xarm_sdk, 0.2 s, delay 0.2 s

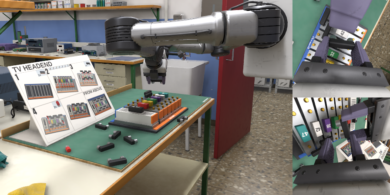R 504 -89 194, -17 73 -66, -10 65 75, 39. L 481 -34 174, 18 -60 -78, -95 -31 1, 54. Base. Camera -74 1098 417, 46 -85 -25, -88 -47 -1
right.set_servo_cartesian([503.9, -88.9, 194.4, 131.4, -2.1, -168.6])
right.set_gripper_position(354)
left.set_servo_cartesian([481.0, -33.6, 174.2, 179.0, -38.9, -71.3])
left.set_gripper_position(485)
base.move(0.0, 0.0, 0.0)

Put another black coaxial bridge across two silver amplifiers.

right.set_servo_cartesian([530.5, -109.3, 176.8, 138.2, -8.0, -184.5])
right.set_gripper_position(359)
left.set_servo_cartesian([472.0, -35.8, 164.7, 174.9, -32.8, -57.3])
left.set_gripper_position(395)
base.move(0.0, -0.1, 0.0)
